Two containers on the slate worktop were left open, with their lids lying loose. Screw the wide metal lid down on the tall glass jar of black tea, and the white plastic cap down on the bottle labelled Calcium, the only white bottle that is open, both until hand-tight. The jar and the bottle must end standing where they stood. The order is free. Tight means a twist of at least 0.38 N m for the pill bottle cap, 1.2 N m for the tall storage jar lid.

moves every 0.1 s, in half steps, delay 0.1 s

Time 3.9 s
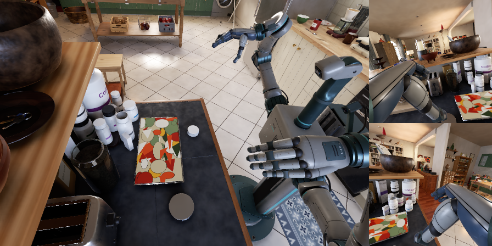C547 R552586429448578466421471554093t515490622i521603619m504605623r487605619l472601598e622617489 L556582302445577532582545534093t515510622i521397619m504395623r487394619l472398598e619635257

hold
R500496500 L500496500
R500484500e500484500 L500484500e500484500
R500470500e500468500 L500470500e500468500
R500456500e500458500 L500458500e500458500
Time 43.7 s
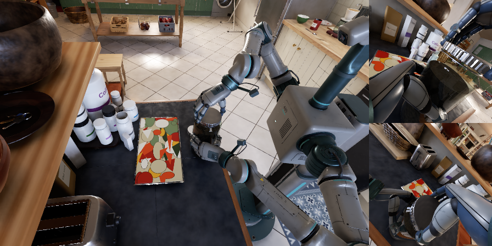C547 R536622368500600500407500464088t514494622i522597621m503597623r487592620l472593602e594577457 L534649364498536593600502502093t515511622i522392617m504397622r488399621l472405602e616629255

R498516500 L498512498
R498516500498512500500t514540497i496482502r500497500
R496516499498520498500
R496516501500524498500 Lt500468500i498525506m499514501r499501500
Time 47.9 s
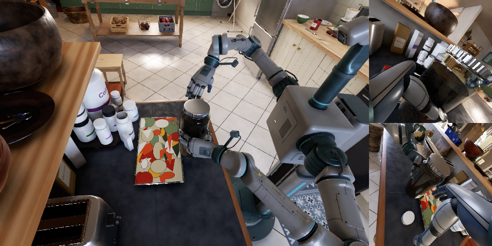C547 R531630401500600500450500414093t515486620i521608617m504609621r487610617l471605596e597605485 L516635356479535591598503521093t514512622i522395619m503398623r488398621l472405602e610628257

R495588493500454500500 L408496459504466503500
R497586485502458500500 L408496459504464503500
R497584483502462500500e470542486 L408496461502464502500t508466500r500501500
R497578483500472500500 L408494461502466502500e450520527
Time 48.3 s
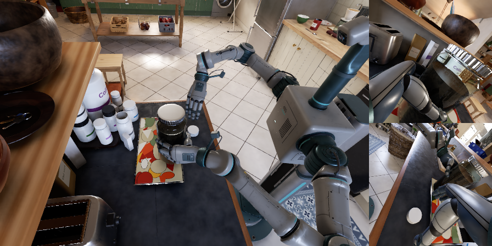C547 R529648399500600500481500402093t515486620i521608617m504609621r487610617l471605596e591614482 L494635347456534583589503546093t515512622i521395618m503398623r487398621l472405602e599630261

R499572485500482500500 L408494461502466502500
R501560486500490502500 L409494464502464502500
R500546488500496502500 L411492466502464502500
R504532493 L414494471502468502500
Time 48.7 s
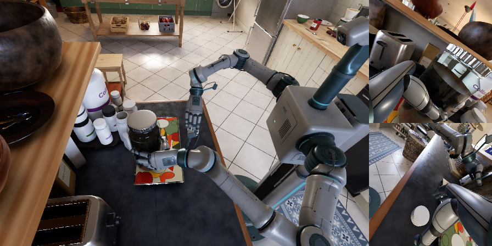C547 R528663396500600500494500400093t515486620i521608617m504609621r487610617l471605596e588620480 L473635338436533570575503567093t516512622i521395618m503398623r487398621l472405602e587634269

R503520496 L417496478502472502500
R502510498 L421502487502478502500
L427504496500482502500
L438508502500486502500
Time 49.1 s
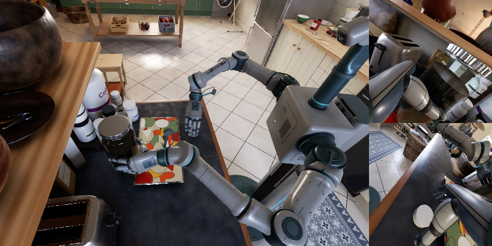C547 R528667395500600500494500400093t515486620i521608617m504609621r487610617l471605596e587621480 L454636333425532557561502579093t516512622i521395618m503398623r487399621l472405602e576635280

L448510506499490504500
L458516506500492502500
L464520505
L477522504500498502500
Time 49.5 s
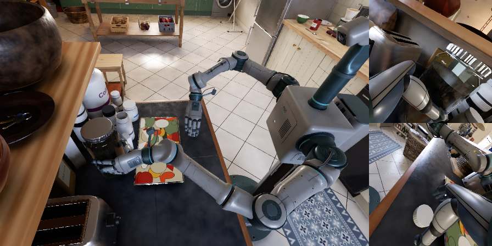C547 R528667395500600500494500400093t515486620i521608617m504609621r487610617l471605596e587621480 L443641334421532552555502583093t516512622i521395618m503398623r487399621l472405602e570636290

L485524501
L492522500
L496516501
L500512502
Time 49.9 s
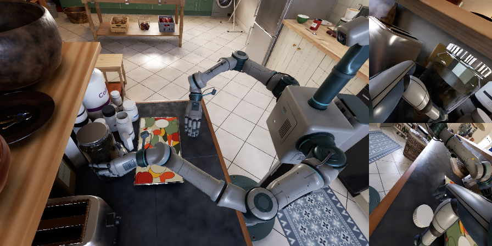C547 R528667395500600500494500400093t515486620i521608617m504609621r487610617l471605596e587621480 L439647334420532551555503584093t516512622i521395618m503398623r487399621l472405602e568638293

L502508500
L502506500
L502506500t504465500i499518504r501501500
hold
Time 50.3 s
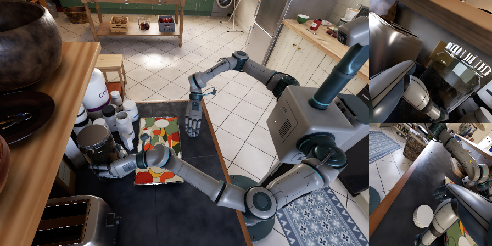C547 R529667395500600500494500400093t515486620i521608617m504609621r487610617l471605596e587621480 L439649334420531551555503584093t518512622i522395618m503398623r487399621l472405602e568639293

L500504502
Lt501465500m502511501r500501500
hold
L499504504
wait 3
Lt501465500i500517504r499502500
hold
hold
L498496502
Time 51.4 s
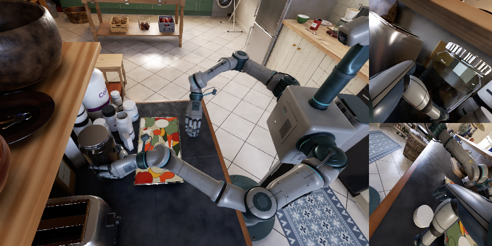C547 R529667395500600500494500400093t515486620i521608617m504609621r487610617l471605596e587621480 L439649334420531551555503584093t518512622i522394618m504398623r487400620l472405602e568639293

L497490504t500465500m502511501r500503501
L497488506e496504507
R502498500 L497490506e496506509
L498496502e496502507
